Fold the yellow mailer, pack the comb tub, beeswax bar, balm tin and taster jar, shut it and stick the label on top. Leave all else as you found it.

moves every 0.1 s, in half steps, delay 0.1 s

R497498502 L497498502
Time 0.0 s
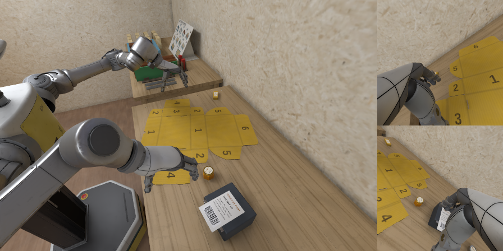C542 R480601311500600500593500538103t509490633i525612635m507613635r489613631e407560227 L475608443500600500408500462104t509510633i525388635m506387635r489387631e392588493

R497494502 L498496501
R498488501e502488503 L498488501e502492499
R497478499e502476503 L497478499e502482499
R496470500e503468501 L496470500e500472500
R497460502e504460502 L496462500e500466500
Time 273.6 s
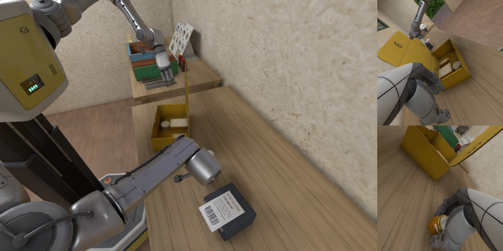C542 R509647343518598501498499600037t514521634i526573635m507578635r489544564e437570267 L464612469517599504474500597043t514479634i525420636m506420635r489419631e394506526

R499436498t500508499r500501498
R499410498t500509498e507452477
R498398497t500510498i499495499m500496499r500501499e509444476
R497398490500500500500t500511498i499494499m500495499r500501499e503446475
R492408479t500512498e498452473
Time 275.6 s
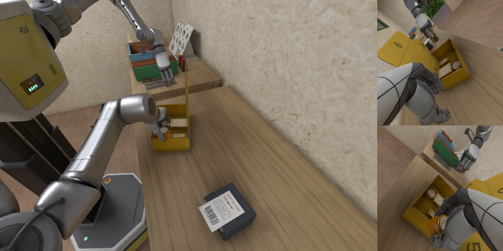C542 R467618375519598500499500600037t514522634i526573635m507577635r489546560e435572265 L464613469517599504474500597043t514479634i525420636m506420635r489419631e394506526

R473502595t499511498
R477528582t499511498
R481556562t499511498
R489582532t499511498
R495592508t499511498
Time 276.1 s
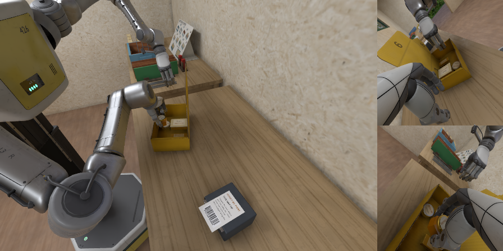C542 R461624399518598500499500600037t514522634i526573635m507577635r489546560e439584287 L464613469517599504474500597043t514479634i525420636m506420635r489419631e394506526

R497586495t499511498
R499572494t499511498
R498552497t499511498
R498532497t499511498
R498514497t499511498
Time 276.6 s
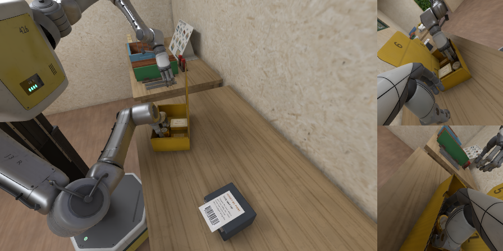C542 R460646400519598501498500600037t514522634i526573635m507577635r489546560e432594290 L464612469517599504474500597043t514479634i525420636m506420635r489419631e394506526

R498504497t499511498
Rt499512498
R498502497t499512498
R499498498t499512498
Rt499512498
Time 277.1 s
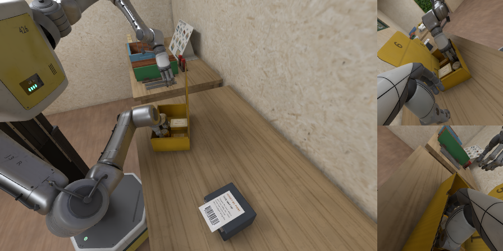C542 R460647400519598501498499600037t514522634i526573635m507577635r489546560e431594290 L464613469517599504474500597043t514479634i525420636m506420635r489419631e394506526

Rt499512498
Rt499512498
R499498498t499512498
Rt499512498
Rt499512498
Rt499512498
Rt499511498i499495499
Rt499505499i500498499m500498499
Rt500499500i500500499m500501500
Ri500501500
hold
Rt500499500i500501500m500501500
Ri500502500m500502500
Rt499495500i500506500m500505500r500500501
Rt499493500i500512500m500508500r500498505
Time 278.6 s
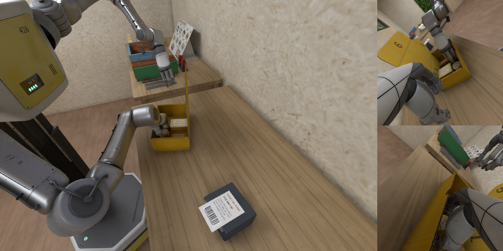C542 R460647400519598501498500600042t513519634i526576635m507580635r489546561e432594290 L464612469517599504474500597043t514479634i525420636m506420635r489419631e394506526

Ri500511500m500507500r500497507
Rt500498500r500498507
Rr500499505
Ri499501500r500500503
R496472498r500500502 L495496487495506496500
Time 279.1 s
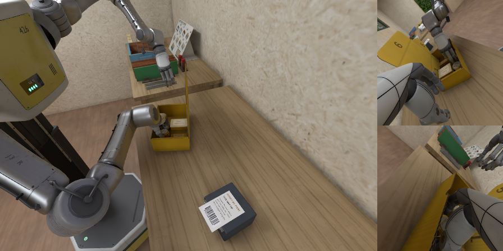C542 R460647400519598501498500600058t512513634i526588635m507588635r489543570e432594290 L464612469517599504474500597043t514479634i525420636m506420635r489419631e394506526

R493430497 L488492472488514488500
R491400493 L485490463483520482500
R492392491 L484488461480522482500
R494402471502500499500 L484488461481520484500
R496414442505500497500 L485488460481520484500
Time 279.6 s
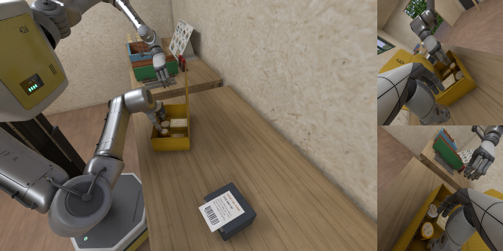C542 R459625399519598501498499600058t512513634i525588635m507588635r489543571e437587288 L461610461528595488490515598043t514479634i525420636m506420635r489419631e392509528

R495438414509498495500 L486490457480522482500
R494466396510498494500 L486490457480522482500
R497482390510498494500 L488490468486516488500
R498490387510498494500 L495494487492508495500
R498492387510498494500 L498498497497502499500
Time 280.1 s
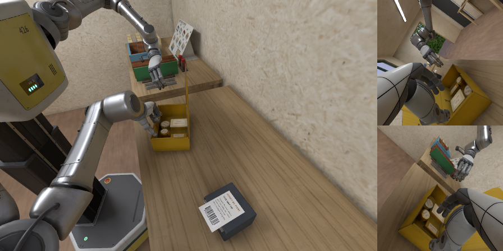C542 R459613371525596511496489599058t512514634i525588635m507588635r489543571e425574257 L459608451537587468509531595042t514479634i525420636m506420635r489419631e390517529

R499492389510498494500
R499492389510498494500
R498490387510498494500
R498490387510498494500
R497492390510498494500
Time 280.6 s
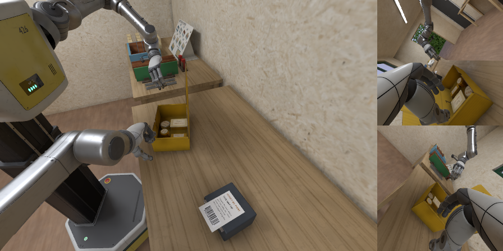C542 R459611341531593522493479598058t512514634i525588635m507588635r489543571e404550232 L459608451537587468509531595042t514479634i525420636m506420635r489419631e390517529

R498492396510498494500 L498500501
R501494404509498495500e456416477
R501494408507498496500e441466479
R496492404507498496500e430490481
R495490405509498495500
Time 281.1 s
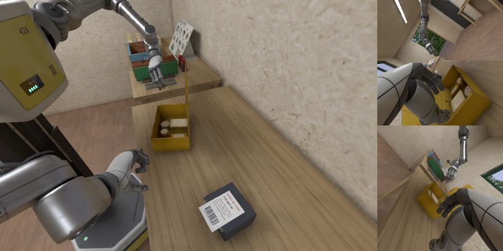C542 R459609317536589529491472596058t512514634i525588635m507588635r489543571e391532225 L459608451537587468509531595042t514479634i525420636m506420635r489419631e390517529

R496492442508496498500
hold
hold
hold
hold
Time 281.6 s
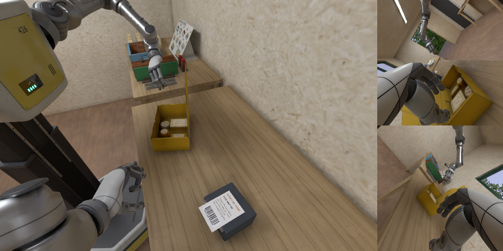C542 R459608307537587533489468594058t512513634i525588635m507588635r489543571e382531223 L459608451537587468509531595042t514479634i525420636m506420635r489419631e390517529

hold
hold
hold
hold
hold
R497500502 B499501500
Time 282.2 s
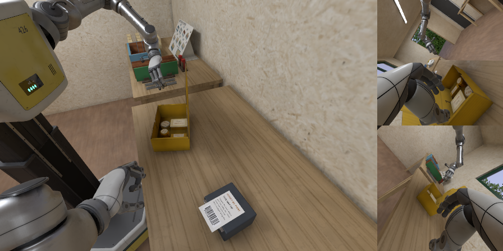C542 R459608307537587533489468594058t512513634i525588635m507588635r489543571e382531223 L459608451537587468509531595042t514479634i525420636m506420635r489419631e390517529

B493506500
B483515500
R493494504 B472525501
B464533501
B459538501
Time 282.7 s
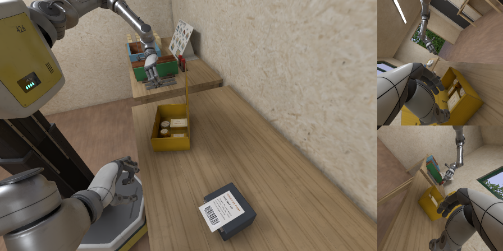C542 R451609315537587534489468594058t512513634i525588635m507588635r489543571e375531229 L450608458537587468509531595042t514479634i525420636m506420635r489419631e383517535

B458538501
B460536501
B466530500
B475523500
B486513500
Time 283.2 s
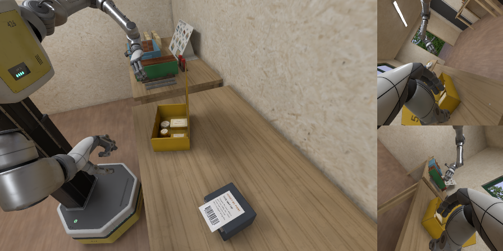C542 R429608335537587533489469594058t512514634i525588635m507588635r489543571e355531249 L428608478538587468509531595042t514479634i525420636m506420635r489419631e361517555

hold
hold
hold
hold
hold
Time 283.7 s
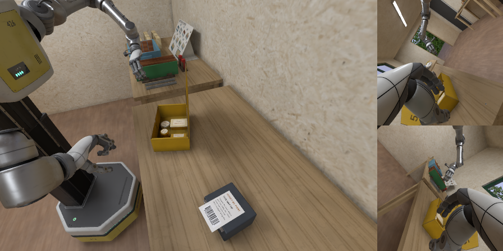C542 R428608336537587534489468594058t512513634i525588635m507588635r489543571e351532252 L428608479537587468509531595042t514479634i525420636m506420635r489419631e358517558

hold
hold
hold
hold
hold
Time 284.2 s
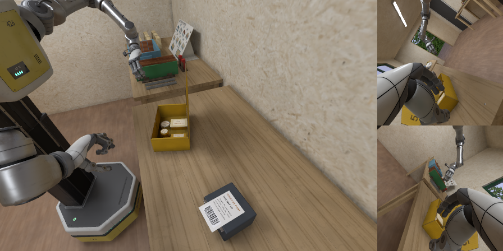C542 R427608336537587533489468594058t512513634i525588635m507588635r489543571e351531252 L427608480537587468509531595042t514479634i525420636m506420635r489419631e357517558

hold
Rt499495501i500506502m500503501r500499504
Rt498487501i500511502m500511501r499500524
Rt497481499i500519500m499519500r498526552
Rt497483498i499517498m499520499r498556553
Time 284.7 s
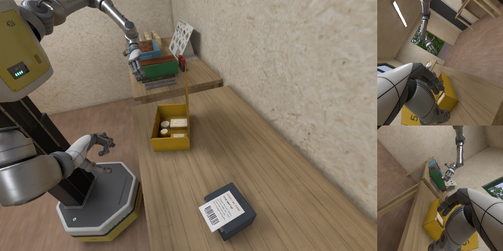C542 R427608336537587533489468594077t511504635i525598637m507596636r489541589e351531252 L427608480538587468509531595042t514479634i525420636m506420635r489419631e357517558

Rr500566530
Ri500503499r501538506
Rr501518498
Rr501507499
hold
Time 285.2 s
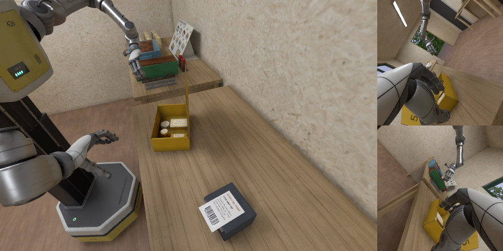C542 R427608336537587533489468594103t509490633i525610636m506612635r489612632e351531252 L427608480537587468509531595042t514479634i525420636m506420635r489419631e358517558

L501502506503498501500
L508508514505496501500
L516516523509492499500
L522520533512488500500
L529522541514486501500
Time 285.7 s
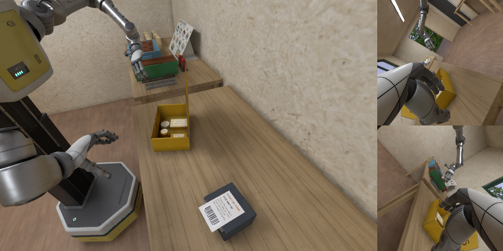C542 R427608336537587533489468594103t509490633i525610636m506612635r489613632e351531252 L430611484538589474505526596042t514479634i525420636m506420635r489419631e358517558

L539524549518482499500e506504499
L548522553519480496500e511508498
L555516556517478494500e512502497
L560506557515476491500e516498495
L564498553512476486500e516500495
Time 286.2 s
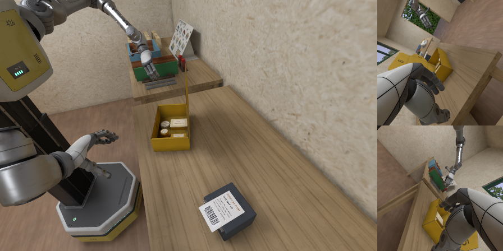C542 R427608336537587533489468594103t509490633i525610636m506612635r489613632e351531252 L443617498543590495487512599042t514479634i525420636m506420635r489419631e361518557

L566486544508480481500e516498495
L564476534504484479500e516496495
L559468521499488479500e516496495
L550462502495494480500
L539460488490500483500
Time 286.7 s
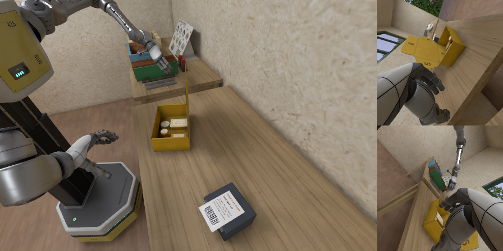C542 R428608336537587533489469594103t509490633i525610636m506612635r489613632e351531252 L462610507558581505474513596042t514479634i525420636m506420635r489419631e364518556

Re504504500 L524462474487508487500e524488490
L506466464485514490500e516502495
L501450432479522492500e491544505
L482468434482524501500
L463488450489524509500
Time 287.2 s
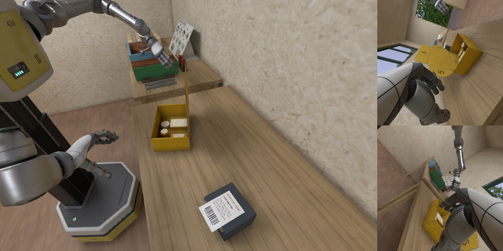C542 R428608336537587533489468594103t509490633i525610636m506612635r489613632e351531252 L465603497562578489486525596042t514479634i525420636m506420635r489419631e362525557

L455494452491526512500e494536501
L450502460493526516500e492538502
Re503504501 L448508468496522516500e548430483
L451508476498520515500
L454504486500516516500e529452490
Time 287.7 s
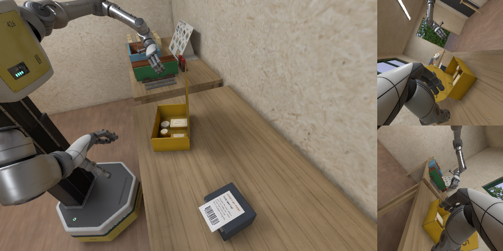C542 R427608337537587533489469594103t509490633i525610636m506612635r489613632e351531252 L453603485548583471504531595042t514479634i525420636m506420635r489419631e363528557

L461506489501512513500e502498499
L471506494502508511500e500508500
L486502499e504508500
L496500500e504508500
L498502501500502500500e504510500
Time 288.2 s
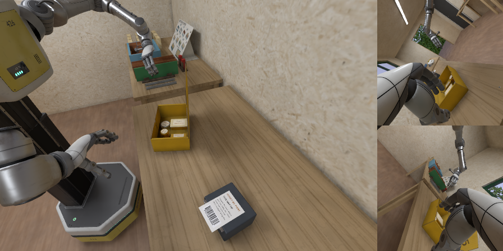C542 R427608336537587533489469594103t509490633i525610636m506612635r489613632e351531252 L445604483538587468508531595042t514479634i525420636m506420635r489419631e365523556

Le500508500
Le557420471
L497498499e557420471
Le557418471
Le559418470
hold
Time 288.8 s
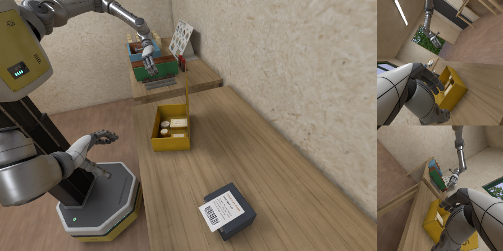C542 R427608336537587533489468594103t509490633i525610636m506612635r489613632e351531252 L445605483538587468509531595042t514479634i525420636m506420635r489419631e365524556

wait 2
R502502496497502499500
R513508490496506500500
R525514480493512500500
R537518473490516499500
R549520466487520498500
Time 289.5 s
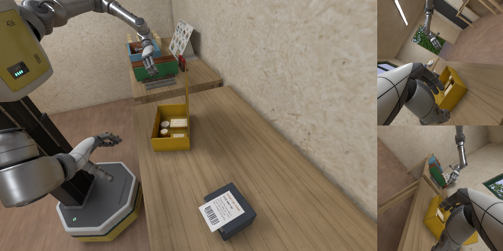C542 R431610334538588529493472596103t509490633i525610636m506612635r489613632e352531252 L445605483538587468509531595042t514479634i525420636m506420635r489419631e365524556

R558518461486524497500
R565512461489526493500e529490506
R571504462490526487500e530490508
R571494467493524485500e533488508
R568482478499518482500e534484510 Le505504497
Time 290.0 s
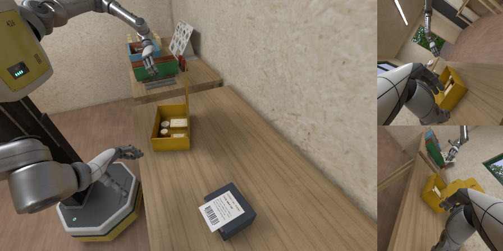C542 R448615323546588511513481597103t509490633i525610636m506612635r489613632e359530254 L445605483538587468509531595042t514479634i525420636m506420635r489419631e365524556

R561472489502512480500e534482510 Le502502496
R550466502506506483500
R535464516510498485500
R515466526510490489500
R496470533511480496500e537464515 Le502508499
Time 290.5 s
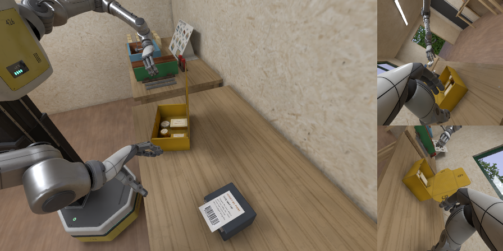C542 R464607323559580509519476595103t509490633i525610636m506613635r489613632e366526256 L445605483538587468509531595042t514479634i525420636m506420635r489419631e365523556

R479480538513472502500e529482513
R452486548512466512500e524478513 Le498510501
R446490535507472515500e521470511
R446500523502476515500e521478511
R446506516500478516500e518482510
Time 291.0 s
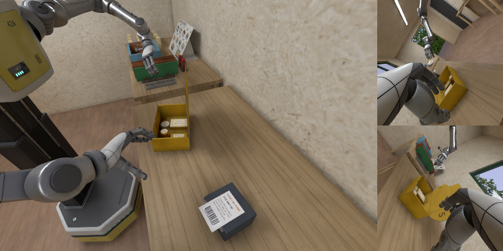C542 R456603333551581528498468595103t509490633i525610636m506613635r489613632e373516259 L445605483538587468509531595042t514479634i525420636m506420635r489419631e365523556

R454506509499482517500e518486510
R464504503497486514500e514488508
R475504501498490508500
R487502501500496504500
hold
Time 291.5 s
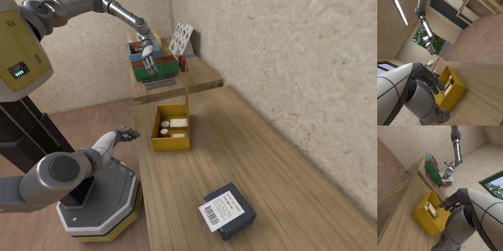C542 R446605335538587533489469595103t509490633i525610636m506613635r489613632e375514260 L445605483538587468509531595042t514479634i525420636m506420635r489419631e365524556

hold
R499498498
hold
R513490518498492501500t501505501i500499500m500497500r500497500 L513490483502508499500t500503500i500497500m500498500r500498500
R539474549496476500500t501507501i500495500m500493500r500493500 L538474451504522500500t499506500i500494500m500494500r500494500e559526481
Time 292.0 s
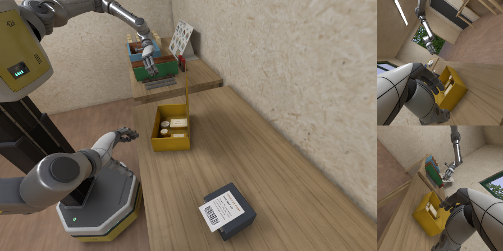C542 R446605335537587533489469594103t509490633i525610636m506612635r489613632e375514260 L445605483538587468510531595043t514479634i525420636m506420635r489419631e365524556

R558466570493466500500i500493499m500490500r500491500 L559464432507532500500t499509500i500491500m500491500r500491500
R567464577491466501500t501503500i500496499m500495500r500496500 L567464425507534500500t498510500i500490500m500490500r500490500
R564462576493466500500t501503500i500501498m500496500r500496500 L564462424507534500500t498511500i500489500m500489500r500489500
R559458574493464500500i500501499 L558458426508536498500t498511500i500489500m500489500r500489500
R559458574492464498500t500501500m500499500 L558458426508534498500i500492500m500492500r500492500e606510420
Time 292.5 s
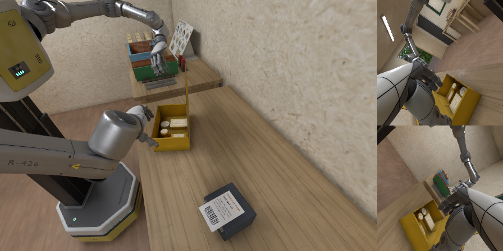C542 R464595356525589537457476587086t510499634i525603636m506602635r489603632e403508280 L463595462526589463541524588076t511495635i525403636m506403636r489402632e391531543

R563464574492466498500t500507501i500495501m500498500 L563462427506532499500t499504499e606506408
R572476569495474499500t500501500i500499500m500499500 L571474432504524500500e599510401
R580488564t500503500i500498500m500498500 L580488438504512500500e582516404
R573514552t500497499i500502499m500501500 L572514450502502499500e568524411
R551552535t499500500i500499500m500499500 L553552464e548540425
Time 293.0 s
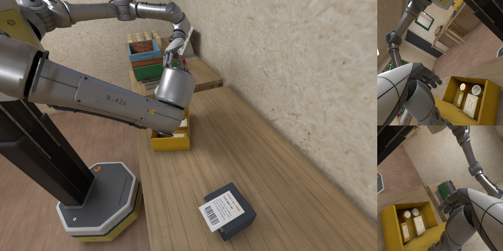C542 R482590373518591538441479578081t511503634i525599636m506600635r489602632e419508301 L481590445518591462557521579084t511499634i525399636m506399636r489398632e411532524

R528572520t500498500i500501500m500501500 L530574480e528544446
R509578507i500501500 L508578493e513546467
R496558500497508499500t500502500i500497500m500497500r500497500 L495556499503492498500t501496500i500501499m500503499r500503500
R488526503491522501500i500496500m500495500r500496500 L488524496509478499500t500497500i500503499m500505499r500504500
R483502506488530500500i500495500m500495500r500496500 L485502495513470502500t500499500i500504500m500505500r500504500
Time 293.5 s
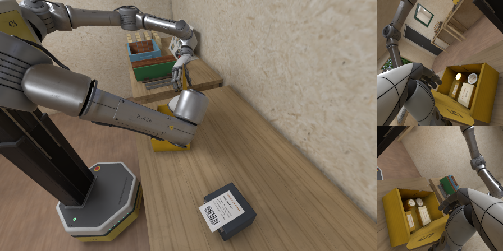C542 R488607377519592536445480581080t511502634i525598635m506599635r489600632e426523311 L487607441520592465553520582080t511497634i525400635m506401635r489400632e417542513

R483494506487532501500t500497500i500495500m500495500r500496500e492464486 L483494494513468502500t500501500i500506500m500505500r500504500
R483496506488532503500i500495500m500495500r500496500e493464492 L483496491513468502500i500506500m500505500r500504500
R486498508488534503500i500495500m500495500r499496500 L487498489513466502500i500505500m500505500r500504500
R488500507488534503500t500498500i500495500m500495500r499495500 L488498491513466502500i500506500m500505500r499505500
R488496507487532501500i500495500m500495500 L488496491513468502500i500505500m500505500e503448501
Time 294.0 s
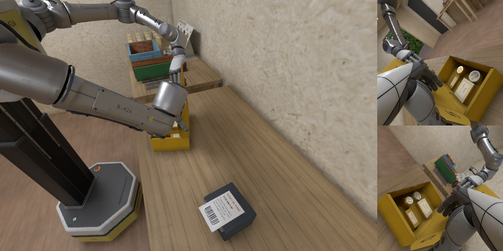C542 R485607379525595517472490596076t510499634i525590635m506591635r489596631e423513306 L484607440526595484525510596074t511499633i525408635m506409635r490405631e414534520

R487498505487532501500t500499500i500495500m500495500r499495500e501482506 L488498491513468502500i500505500m500505500r499505500e508440490
R487498505488534503500t500499500i500495500m500495500r499495500e502470515 L488498491513466502500i500505500m500505500r499505500
R491498508489526502500i500495500m500495500r499495500e503470521 L489498493510474501500i500505500m500504500
R494498506496512500500i500495500m500495500r499495500e506488517 L492498495504486500500i500505500m500504500r499505500
R497500507i500495500m500495500r499495500e505504509 L497498495i500505500m500504500r500505500
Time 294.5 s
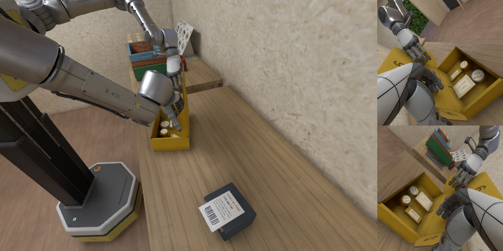C542 R482607380525597501498500600070t510495634i525582636m506582635r489591631e422504308 L481607439526597500499500600065t511499633i525418635m506417635r489410631e415517518

R500498507500502500500i500495500m500495500r499495500e505506509 L499498494i500505500m500504500r500505500
R499498505t500501500i500495500m500495500r500495500 L498498492500500500500i500505500m500504500r500505500
R497498507i500495500m500495500r500495500 L498498492i500505500m500504500r500505500
R498498508i500495500m500495500r500495500 L498498492i500505500m500504500r500505500
R498498508i500495500m500495500r500495500 L498498492i500505500m500504500r500505500
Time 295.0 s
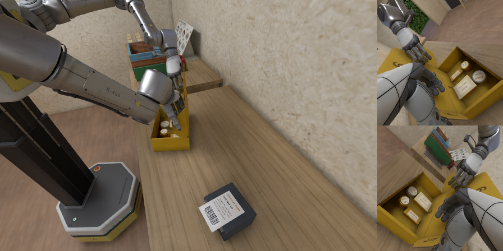C542 R482607381525597501499500600065t509493633i525574636m506575635r489585631e422504308 L481607437526597500499500600058t511499633i525425635m506423635r489417631e415517517

R497498507i500495500m501495500r500495500 L498498492i500505500m500504500r500505500
R497500507i500495500m501495500r500495500 L498498492i500505500m500504500r500505500
R497500507i500494500m500495500r500495500 L498498492i500505500m500504500r500505500
R497498507i500494500m500495500r499495500 L498498492i500505500m500504500r500505500
R498498508i500494500m500495500r499495500 L498498492i500505500m500504500r500505500
